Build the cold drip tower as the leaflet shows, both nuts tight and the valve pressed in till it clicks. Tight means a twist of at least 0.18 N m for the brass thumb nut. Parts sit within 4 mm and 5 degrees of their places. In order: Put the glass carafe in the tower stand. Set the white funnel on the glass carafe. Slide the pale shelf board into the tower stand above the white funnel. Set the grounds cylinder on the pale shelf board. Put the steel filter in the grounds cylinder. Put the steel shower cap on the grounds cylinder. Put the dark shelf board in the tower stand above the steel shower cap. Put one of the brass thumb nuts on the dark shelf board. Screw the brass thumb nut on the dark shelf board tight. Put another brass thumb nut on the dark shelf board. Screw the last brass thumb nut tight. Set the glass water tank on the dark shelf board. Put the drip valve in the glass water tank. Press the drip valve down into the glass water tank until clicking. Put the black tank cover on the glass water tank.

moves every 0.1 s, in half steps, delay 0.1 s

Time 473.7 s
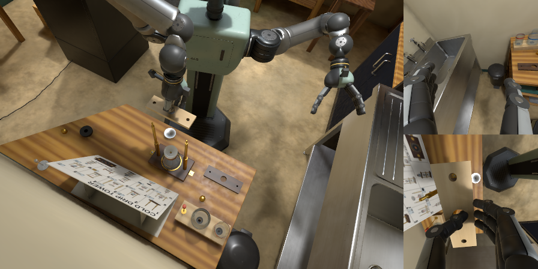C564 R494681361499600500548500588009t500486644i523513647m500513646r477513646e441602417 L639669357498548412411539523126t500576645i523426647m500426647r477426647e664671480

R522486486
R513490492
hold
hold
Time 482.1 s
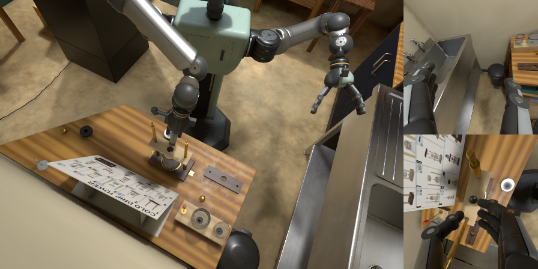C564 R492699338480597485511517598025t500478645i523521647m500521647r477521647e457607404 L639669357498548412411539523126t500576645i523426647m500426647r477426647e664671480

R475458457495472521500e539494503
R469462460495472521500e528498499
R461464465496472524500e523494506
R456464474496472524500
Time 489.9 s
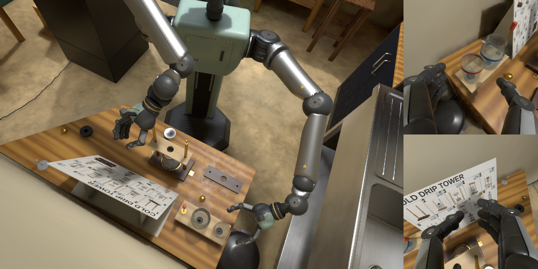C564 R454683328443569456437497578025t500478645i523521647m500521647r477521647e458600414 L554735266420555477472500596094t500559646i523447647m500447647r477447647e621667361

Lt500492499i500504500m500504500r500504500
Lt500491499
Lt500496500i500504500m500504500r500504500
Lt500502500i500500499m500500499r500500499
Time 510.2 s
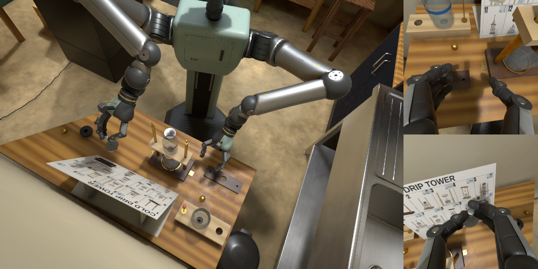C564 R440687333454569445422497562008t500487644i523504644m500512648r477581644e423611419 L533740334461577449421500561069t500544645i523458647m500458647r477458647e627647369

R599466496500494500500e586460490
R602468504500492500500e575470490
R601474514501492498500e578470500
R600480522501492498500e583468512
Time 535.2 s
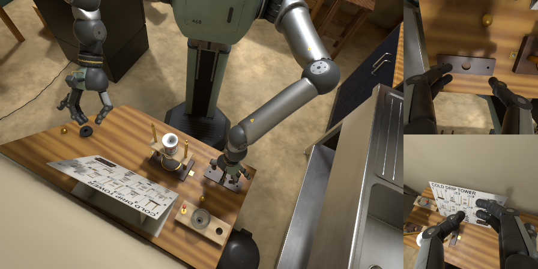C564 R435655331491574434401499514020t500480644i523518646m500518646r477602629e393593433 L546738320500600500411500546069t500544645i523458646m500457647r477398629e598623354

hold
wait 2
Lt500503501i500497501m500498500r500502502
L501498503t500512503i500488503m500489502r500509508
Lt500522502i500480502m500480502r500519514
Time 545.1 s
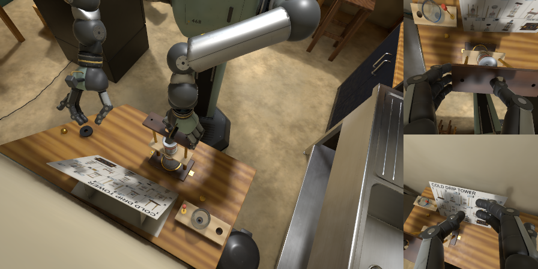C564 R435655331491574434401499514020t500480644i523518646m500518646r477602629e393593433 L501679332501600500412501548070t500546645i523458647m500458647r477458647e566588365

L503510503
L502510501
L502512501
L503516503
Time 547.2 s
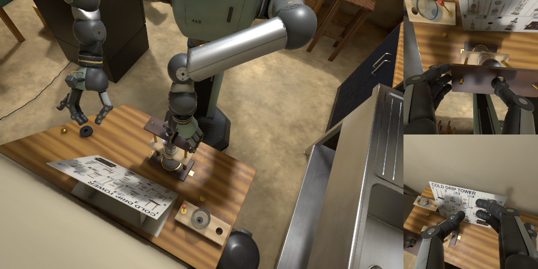C564 R435655331491574434401499514020t500480644i523518646m500518646r477602629e393593433 L501686332501600500412501547079t500550645i523454647m500454647r477453647e566592363

Lt500502500
L502496501m500499499r500499499
L502488501
L503478503498500499500
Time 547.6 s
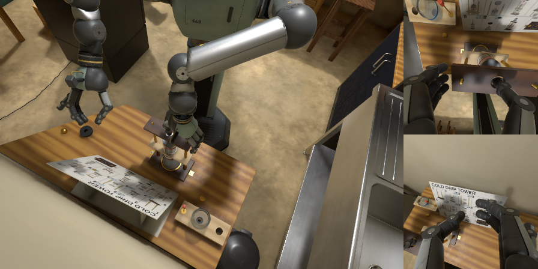C564 R435655331491574434401499514020t500480644i523518646m500518646r477602629e393593433 L501686332501600500412501547086t500553645i523449647m500449647r477449647e566592363

L503466499496500501500
L504460489492500504500
L506466470490500505500
L511480451487498506500
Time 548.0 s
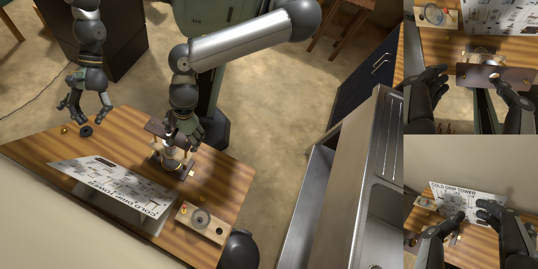C564 R435655331491574434401500514020t500480644i523518646m500518646r477602629e393593433 L501679330500600496412502547086t500553645i523449647m500449646r477449646e567588365

L516502436485498507500
L521522427485500507500
L527544427483500507500
L536562434482498509500
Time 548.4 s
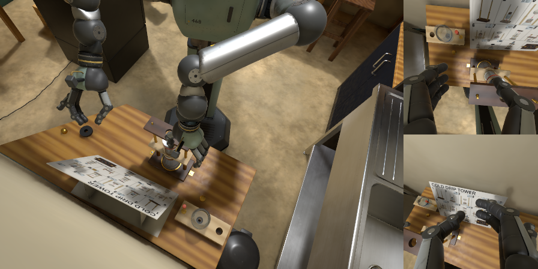C564 R435655331491574434401500514020t500480644i523518646m500518646r477602629e393593433 L504681315495599485411502546086t500553645i523449647m500449646r477449646e570589363

L539576448482498509500
L542582459482500509500
L544588471482500509500
L545592480482498509500
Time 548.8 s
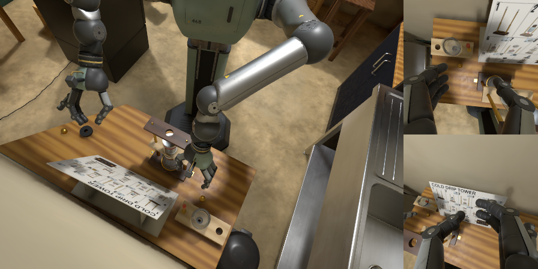C564 R435655331491574434401499513020t500480644i523518646m500518646r477602629e393593433 L511696304490596474411503545086t500553645i523449647m500449646r477449646e579599358

L546594490483498507500
L544594496485500507500e551572486
L544590502485500507500e555576489
L542586506485498507500
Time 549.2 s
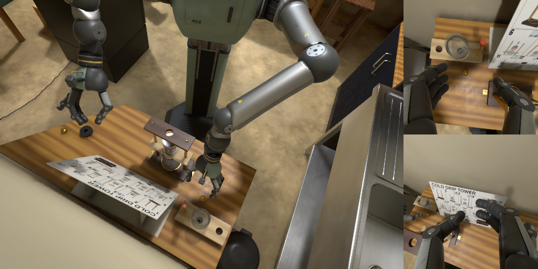C564 R435655331491574434401500513020t500480644i523518646m500518646r477602629e393593433 L520716300485592463410503544086t500553645i523449647m500449646r477449646e590611355

L537578509487498506500e544568500
L533566509489500507500e542564500
L527550507490500505500e530546504
L521540507492500504500
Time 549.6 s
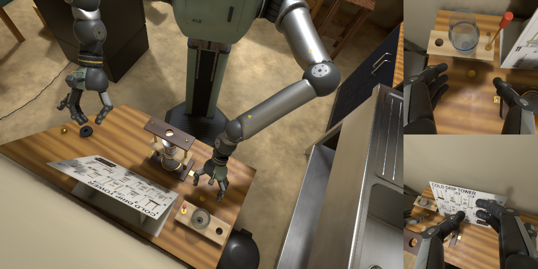C564 R435655331491574434401499514020t500480644i523518646m500518646r477602629e393592433 L529735301481587454410503543086t500553645i523449647m500449646r477449646e600625354

L511524504495500502500
L509516503497500501500
L504504501
hold
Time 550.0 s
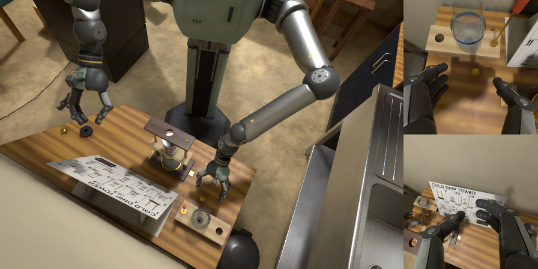C564 R435655331491574434401499514020t500480644i523518646m500518646r477602629e393593433 L531740302480585451410503543086t500553645i523449647m500449646r477449646e603630355

hold
Lt500501500i500497500m500499500r500497500
Lt500507501i500488499m500493501r500489500
Lt500513502i500467494m500485502r500466494
Lt500520500i500455485m500480500r500459488
Lt500514500i500467488m500484499r500466486
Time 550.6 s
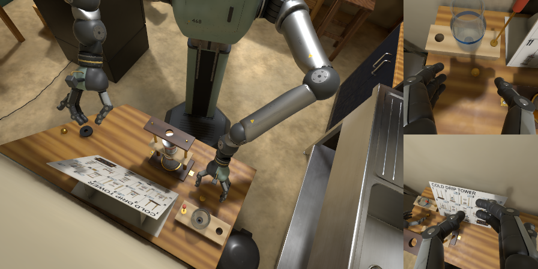C564 R435655331491574434401499514020t500480644i523518646m500518646r477602629e393593433 L531740302479585451410503543099t500559646i523436646m500442648r477436646e603631355

Li500482490r500481489
Lt500506499i500492494
Li500494495r500495497
Lt500503499r500496497
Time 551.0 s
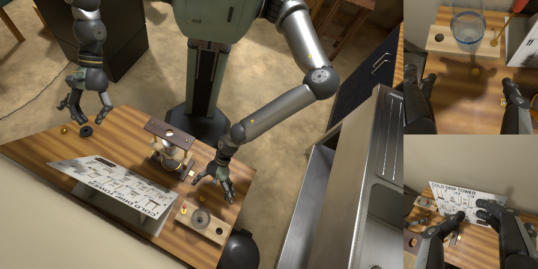C564 R435655331491574434401499514020t500480644i523518646m500518646r477602629e393593433 L531740302479585451410503543126t500573646i523402633m500426647r477402633e603631355

L501502503t500497499m500504500r500497497
L499510502t500493500m500507500
L495520502t500490500m500510500
L492528504500502500500t500489500m500510500
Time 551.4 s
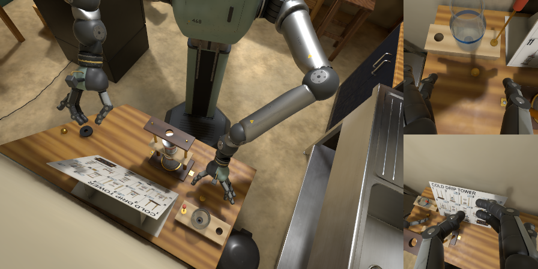C564 R435655331491574434401499514020t500480644i523518646m500518646r477602629e393593433 L531741302479585451410503543124t500572645i523398629m500430647r477401632e602631355

L490530503t500491500m500511500
L490528505t500493500m500511500
L494522504t500494500m500511500
L499514504t500494499m500511500
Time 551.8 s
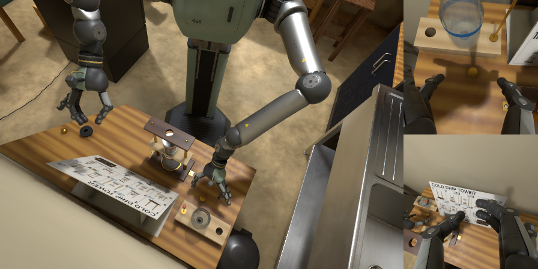C564 R435655331491574434401499514020t500480644i523518646m500518646r477602629e393593433 L528748302479585452410503544100t500561646i523398629m500443647r477402633e599636355

L499508502t500494499m500511500
Lt500493499m500511500
Lt500492500m500512500
Lt500491500m500512500
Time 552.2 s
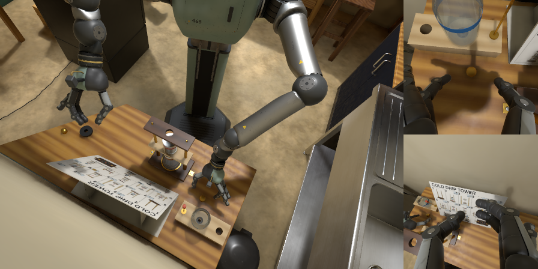C564 R435655331491574434401499514020t500480644i523518646m500518646r477602629e393593433 L527750302479585451410503544080t500554645i523398629m500456647r477402633e597638355

Lt500491500m500512500
Lt500491500m500505500
Lt500491500m500505500
Lt500491500m500503500
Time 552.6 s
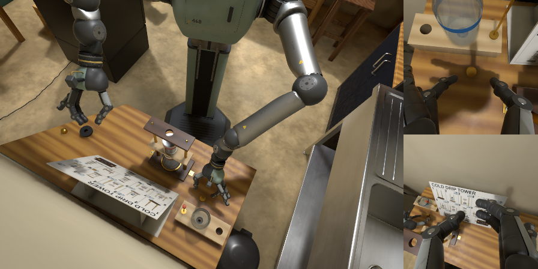C564 R435655331491574434401499514020t500480644i523518646m500518646r477602629e393593433 L527750302479585451410503544059t500545645i523398629m500469647r477402633e598638355

Lt500490500
L500502500t500489500
L499508497t500496499i500501501m500509498r500496497
L496516492t500499500i500499500m500501500r500496496
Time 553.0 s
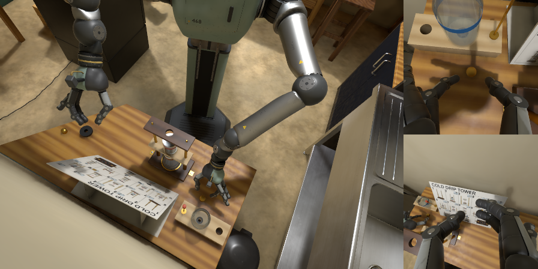C564 R435655331491574434401499514020t500480644i523518646m500518646r477602629e393593433 L527751302479585451410503544046t500535645i523398629m500471647r477402633e597638355

L496524488t500498500r500496496
L496528488t500497500
L495526490m500498500
L496520492i500499499
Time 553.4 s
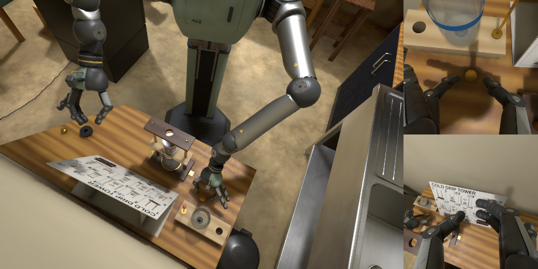C564 R435655331491574434401499514020t500480644i523518646m500518646r477602629e393593433 L526756299479585451410503544041t500532645i523398630m500473647r477398630e594642355

L499510496
L501504498
L502502501
hold
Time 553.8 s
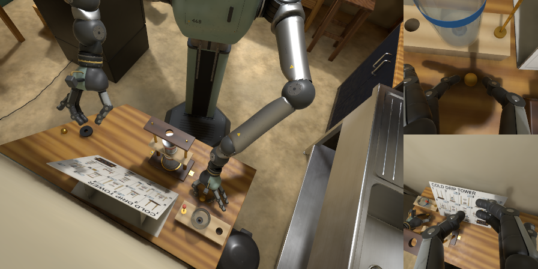C564 R435655331491574434401499514020t500480644i523518646m500518646r477602629e393593433 L525759298479585451410503544040t500530645i523399630m500472647r477398629e592645355

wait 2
Lt500497500m500503500
L502498501500502500500t500493500m500507500
Lt500490500m500510500
Lm500507500
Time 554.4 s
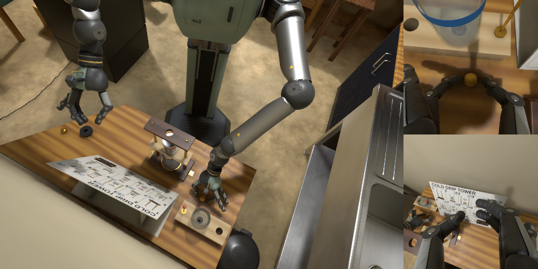C564 R435655331491574434401500514020t500480644i523518646m500518646r477602629e393593433 L525759298479585452410503544036t500528645i523399630m500475647r477398629e592645355

Lt500496499i500500499m500506498r500501501
Lt500493498i500502502m500511496r500504503
Lt500490496i500505504m500516494r500506505
Li500506505r500506505
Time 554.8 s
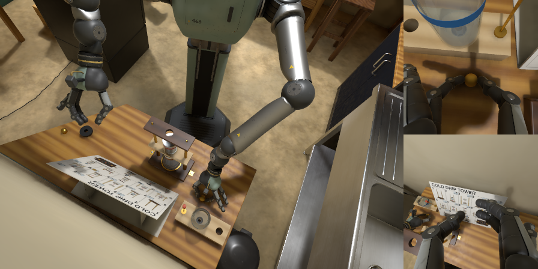C564 R435655331491574434401499514020t500480644i523518646m500518646r477602629e393593433 L525759298479585452411503545022t500522645i523401632m500482646r477399630e592645355

L501496503t500489496i500507505r500506505
L501488503t500490497i500507505r500506505
L501476503r500507505
L503458503i500506504r500507504
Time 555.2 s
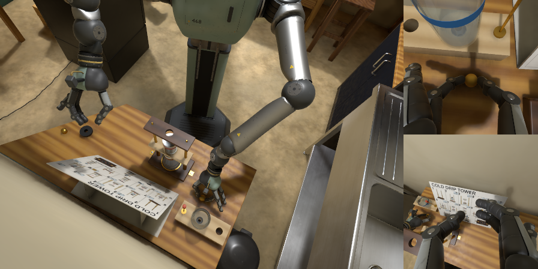C564 R435655331491574434401499514020t500480644i523518646m500518646r477602629e393593433 L525758298479585452411503545021t500521644i523408638m500483646r477406636e592644355

L504442506499504502500r500507504
L504424512499506502500r500507504
L506414519500506500500i500502501r500507504
L507402523500506500500r500507504
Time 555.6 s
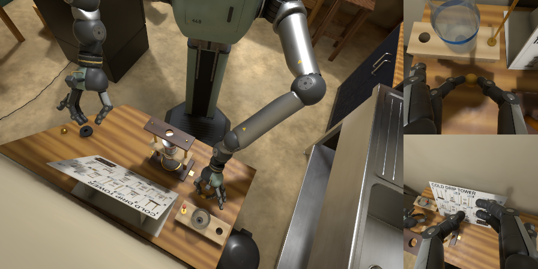C564 R435655331491574434401500514020t500480644i523518646m500518646r477602629e393593433 L526747299477585452412502547021t500521644i523414642m500482646r477414641e597636354

L507398528500508500500r500506503
L509394529500508500500i500502501
L509396530500508500500
L506398532502508501500e528434516
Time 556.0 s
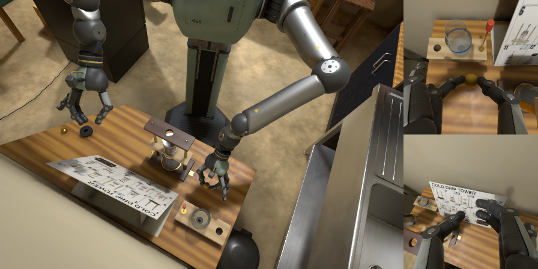C564 R435655331491574434401500513020t500480644i523518646m500518646r477602629e393593433 L527725305474584453414503551021t500521644i523415642m500482646r477421645e606621356

L503398533502508501500i500502501e523432519
L500396536501508498500
L497398539501506498500
L489402543502506501500
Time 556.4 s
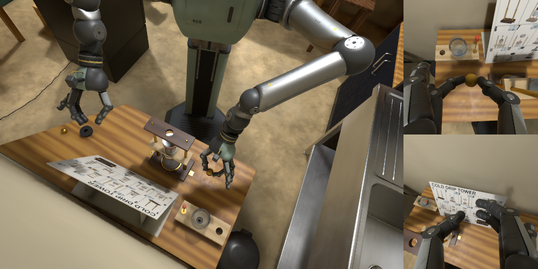C564 R435655331491574434401499514020t500480644i523518646m500518646r477602629e393593433 L528703312472584454418503556021t500521644i523417643m500482646r477422645e613606360

L479408548502508501500i500502501
L467418554500510500500
L454434558500508500500
L451454555500508500500e460462505
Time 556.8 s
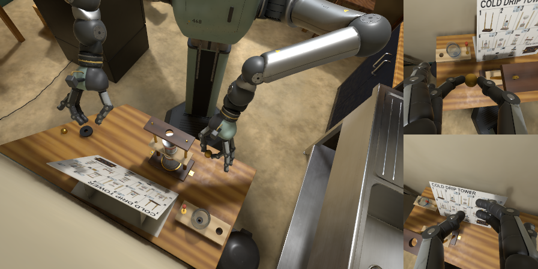C564 R435655331491574434401499514020t500480644i523518646m500518646r477602629e393593433 L523683322469584456421503561021t500521644i523419644m500482646r477422645e614594365

L451470549500506500500
L457484540500506500500
L466492531
L478498520502502501500
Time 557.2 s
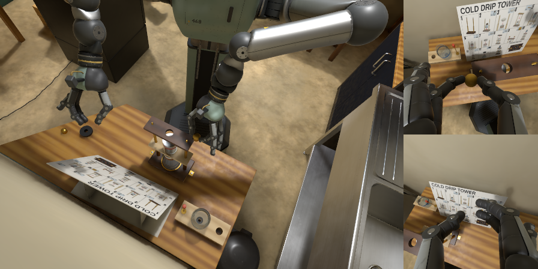C564 R435655331491574434401500514020t500480644i523518646m500518646r477602629e393593433 L513676332467584458424503565021t500521644i523419644m500482646r477422645e606588365

L490500511
L497498508
L501498504
hold
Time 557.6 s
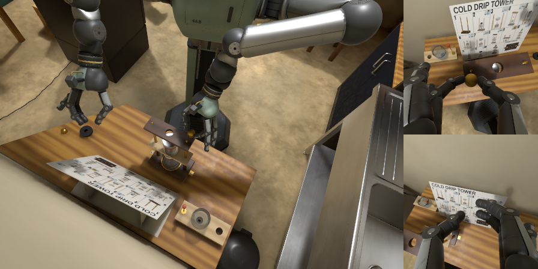C564 R435655331491574434401499514020t500480644i523518646m500518646r477602629e393593433 L509676335467585459424503565021t500521644i523419644m500482646r477422645e602587365

hold
hold
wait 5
L496498494
L490500486
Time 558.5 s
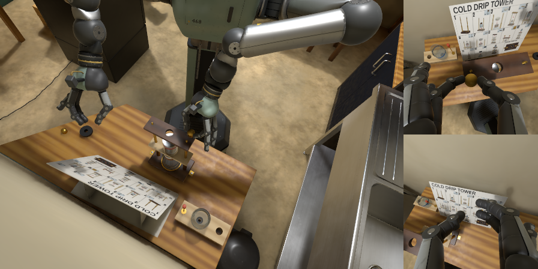C564 R435655331491574434401499514020t500480644i523518646m500518646r477602629e393593433 L509677335467585459424502566021t500521644i523419644m500482646r477422645e602587365

L489506483
L490510486
L494512492
L501512498
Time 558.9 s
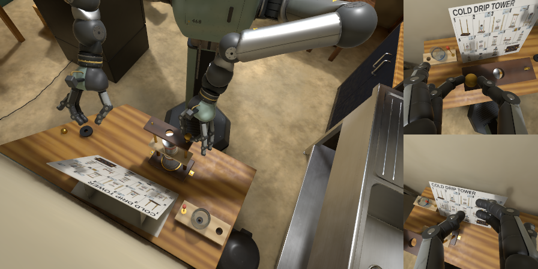C564 R435655331491574434401500514020t500480644i523518646m500518646r477602629e393593433 L506678332467585459425502566021t500521644i523419644m500482646r477422645e599589363

L503512503
L503510503
L503508503
L502506501
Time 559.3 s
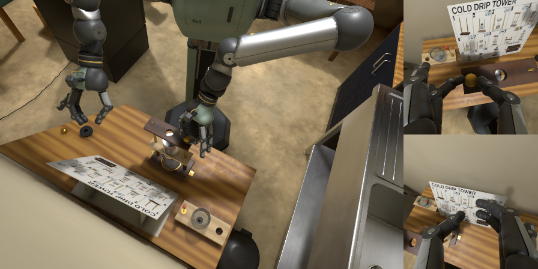C564 R435655331491574434401499514020t500480644i523518646m500518646r477602629e393593433 L506681331467585459424502566021t500521644i523419644m500482646r477422645e599591362

hold
L503500503
hold
hold
L503500503498502499500t500495498m500507498
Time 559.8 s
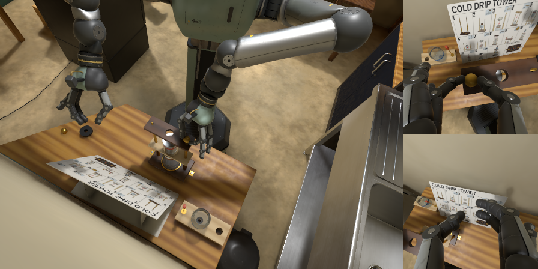C564 R435655331491574434401500514020t500480644i523518646m500518646r477602629e393593433 L506682331467585459424502566021t500521644i523419644m500482646r477422645e598591362

Lt500501500m500501500
L503500503500500500500m500499500
L504500501503500499500t500501500
L502498501511500491500t500501500m500499500
